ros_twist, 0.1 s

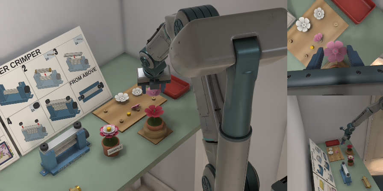R 620 -171 130, 34 -21 -92, -50 -87 1, 53. Camera -467 574 1158, 66 -42 -62, -57 -82 -4

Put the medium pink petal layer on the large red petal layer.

twist: {linear: {x: -0.168, y: 0.108, z: 0.059}, angular: {x: 0.06, y: 0.04, z: 0.42}}
gripper: {position: 0.049}
